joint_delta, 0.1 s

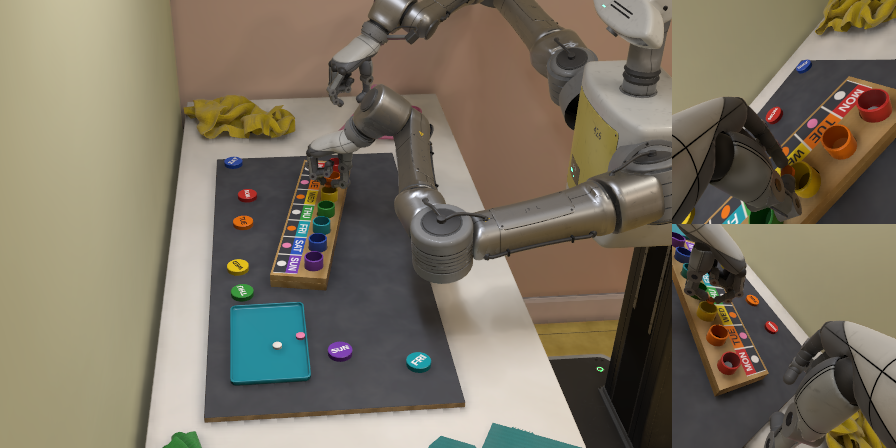R joints 73 97 -61 132 85 -53 35, 564 -321 154, 5 3 -100, 90 43 6, 21, tips 15 25 122, 17 76 124, 7 47 80, -11 43 71. L joints 78 28 -63 109 47 -84 67, 628 -99 76, 5 -2 -100, -90 44 -5, 2, tips 18 -38 122, 19 -64 124, 7 -47 72, -11 -44 64. Torso joints 554. Base. Camera 748 1506 1015, -7 -84 -54, -100 8 0

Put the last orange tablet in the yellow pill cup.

R500500500500500500500499t501501500i500500500m500500500r500500500 L495493494496492504502498t500496499i500504499m500500500r500500500 B500500500
